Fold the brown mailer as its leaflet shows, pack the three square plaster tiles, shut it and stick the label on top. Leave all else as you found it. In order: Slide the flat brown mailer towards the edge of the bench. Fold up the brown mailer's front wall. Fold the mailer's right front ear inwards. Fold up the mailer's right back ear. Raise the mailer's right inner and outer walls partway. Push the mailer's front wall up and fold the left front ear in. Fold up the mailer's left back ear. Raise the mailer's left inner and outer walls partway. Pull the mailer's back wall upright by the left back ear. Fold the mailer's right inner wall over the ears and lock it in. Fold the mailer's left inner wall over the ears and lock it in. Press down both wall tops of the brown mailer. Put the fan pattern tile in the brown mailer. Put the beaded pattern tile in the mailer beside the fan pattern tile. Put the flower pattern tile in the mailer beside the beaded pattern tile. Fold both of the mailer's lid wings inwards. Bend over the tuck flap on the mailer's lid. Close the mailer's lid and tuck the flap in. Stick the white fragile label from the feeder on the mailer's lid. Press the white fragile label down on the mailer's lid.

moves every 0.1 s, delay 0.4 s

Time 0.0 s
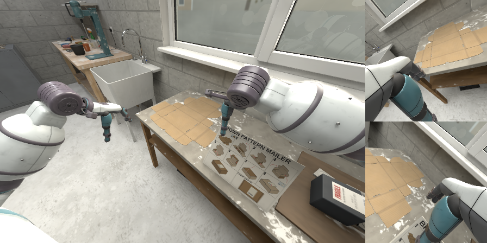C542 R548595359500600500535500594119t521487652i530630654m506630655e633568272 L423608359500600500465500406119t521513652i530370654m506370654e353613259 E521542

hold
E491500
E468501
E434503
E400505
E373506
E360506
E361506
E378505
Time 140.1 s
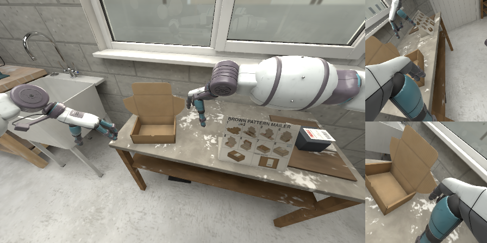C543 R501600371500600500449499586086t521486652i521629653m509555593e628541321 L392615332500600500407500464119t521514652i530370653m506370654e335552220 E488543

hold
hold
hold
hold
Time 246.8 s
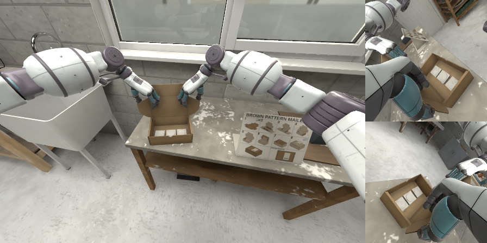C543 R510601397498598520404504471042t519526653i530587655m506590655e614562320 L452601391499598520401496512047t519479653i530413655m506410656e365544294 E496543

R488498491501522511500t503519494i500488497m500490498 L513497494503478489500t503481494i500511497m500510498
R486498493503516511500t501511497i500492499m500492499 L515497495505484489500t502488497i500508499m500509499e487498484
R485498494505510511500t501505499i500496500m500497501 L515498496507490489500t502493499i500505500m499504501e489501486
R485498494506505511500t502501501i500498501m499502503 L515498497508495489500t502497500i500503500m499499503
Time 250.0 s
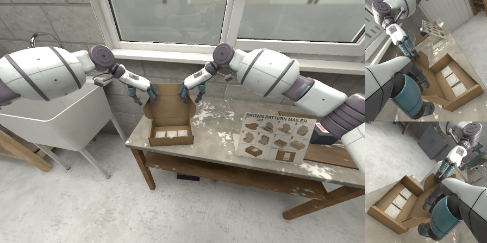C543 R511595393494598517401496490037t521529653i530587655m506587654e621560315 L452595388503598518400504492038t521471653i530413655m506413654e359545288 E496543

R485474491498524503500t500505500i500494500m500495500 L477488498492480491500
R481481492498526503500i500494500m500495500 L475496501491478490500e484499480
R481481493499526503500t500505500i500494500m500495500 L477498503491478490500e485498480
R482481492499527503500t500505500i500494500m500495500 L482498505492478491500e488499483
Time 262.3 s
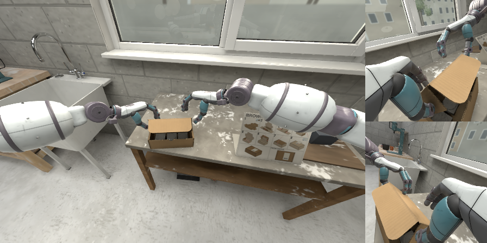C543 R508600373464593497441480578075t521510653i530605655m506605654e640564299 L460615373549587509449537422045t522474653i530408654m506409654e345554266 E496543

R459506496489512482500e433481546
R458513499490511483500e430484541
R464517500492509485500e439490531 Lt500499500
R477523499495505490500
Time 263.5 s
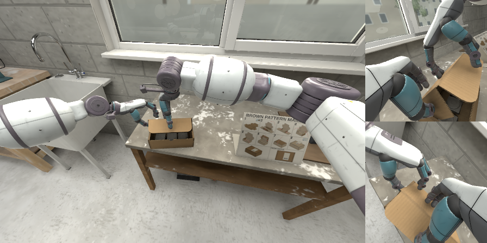C543 R482606365508596474475527593086t521505653i530612655m506611654e597555329 L457614380546588505439536429043t522474653i529413654m506409654e349561272 E496543

L509510529503524509500
Ri501498500 L517516526503522509500e552499545
L525524519502517508500e548501537
L532529508501510505500e536506524
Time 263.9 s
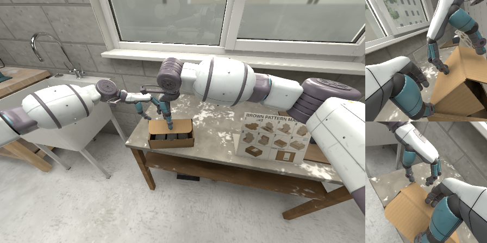C543 R482606365508596474474527593085t521505653i530611655m506611654e597555328 L458617391535593494415529457045t522474653i530409655m506409654e365565290 E496543

L532532497501503503500
L526527490
L518520489
Ri500499500 L508511493
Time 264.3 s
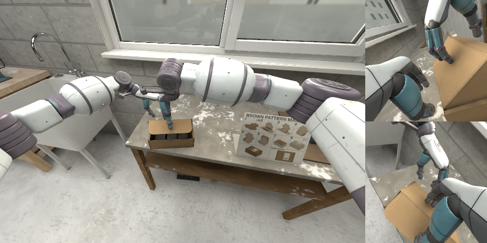C543 R482606365508596474474527593085t521505653i530611654m506611654e597555328 L466625400523597489404521484045t522475653i530409655m506409654e384567306 E496543

hold
Ri499499500
hold
R500502498502500501500t501502500i500496500m500497500 L500500499
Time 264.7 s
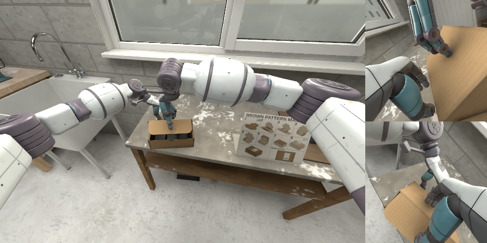C543 R482606365508596474474527593085t521505653i530611654m506611654e598555329 L476635397521597489403520485045t522475653i530409655m506409654e386572306 E496543

R500504494508500502500t501506500i500493500m500494500 L499500495
R501506492512500503500t500509500i500490500m500491500 L499500494
R500507493512499503500t500511500i500488500m500489500e513505494 L499499495
R500507497510499503500t500499500i500499500m500489500e510504495
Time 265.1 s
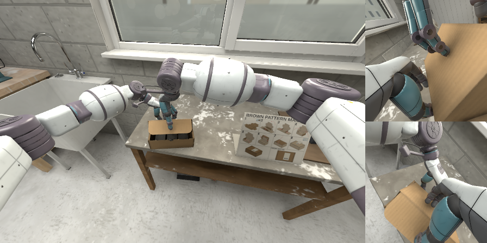C543 R482606365507597475474526593085t521505653i529610654m506610654e598555328 L476635397522597490403520485045t522475653i530409655m506409654e386572305 E496543

R500506499510500503500t500504500i500497500m500500499e507504496
R499506499510500503500m500503500
R499505500510500503500t500507500i500495500m500502500
R500505501510500503500t501506500m500498500
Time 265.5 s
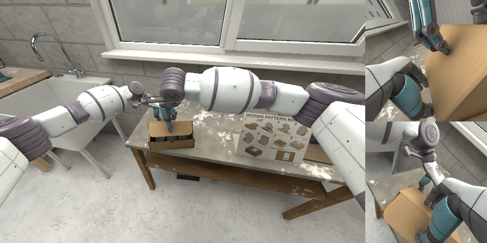C543 R481609364503600491473510596067t521513653i530601654m506600655e602557326 L475635395521597490403520485045t522475653i530409655m506409654e384572305 E496543

R500505501510500503500i500496500
R499505502510500503500t501505500i500497500m500496500
R499505503510500503500t501505500i500497500
R499505503509500503500t501505500i500497500m500497500
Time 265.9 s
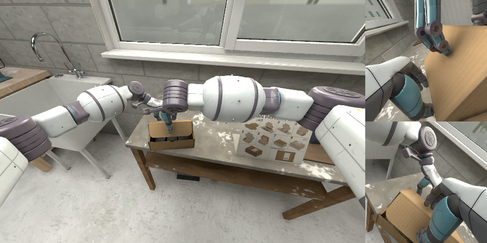C543 R481611364499600505472495596063t521516653i530598654m506600654e605560325 L475635395522597490403520485045t522475653i530409655m506409654e384572304 E496543

R499503503508500502500t501505500i500497500m500497500
R499503503508500502500t500505500i500497500m500497500e502504498
R499503503507500502500t500506500i500497500m500497500
R499503502507500502500i500497500
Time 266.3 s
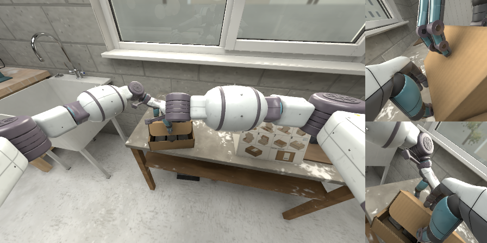C543 R481612365495598518473482594056t521519653i530595654m506596654e607564323 L475635395522597490403520485045t522475653i530409655m506409654e384572304 E496543

R500506499506500502500t501506499i500497500m500497500
R500508496506500502500t501506499i500496500
R500509495506500502500m500497499
R500510495506500501500i500495500m500498500 Li501500499
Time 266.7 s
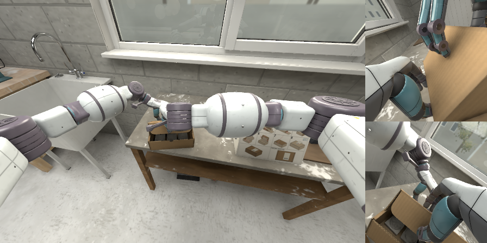C543 R480613366492596527473472592050t521522653i529592654m506593654e608566322 L475635395522597490403520484045t522475653i529409655m506409654e384572304 E496543

R500511495506500501500i500495499
R500511495506500502500
R500511495505500502500e501510496
R500509496504500501500e500508497
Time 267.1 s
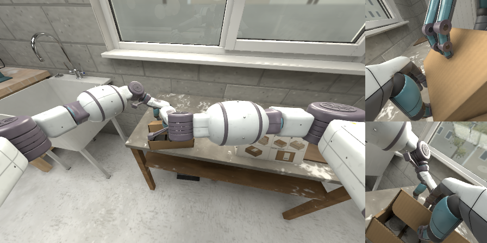C543 R480615365490593535474464589047t521524653i529592655m506590654e609570320 L475635395522597490403520484045t522475653i530410655m506409654e384572304 E496543

R499506497e499504499 L500500500i500500501
R499504499501500500500e499502500
hold
hold
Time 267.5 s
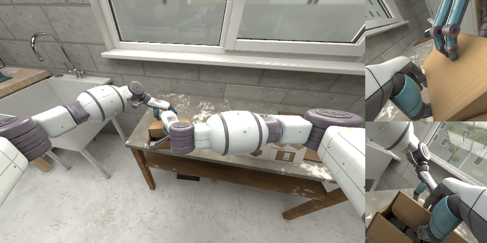C543 R481619363488590542475456586046t522524653i529591654m506590654e610574318 L475635395521597490403520484045t522475653i530409654m506409654e384572304 E496543

R500501500499500500500
R500499497495499499500t500502500i500498500
R500498494491499498500t500499500i500501500m500500499 Li500499500
R500498493489499497500m500500499
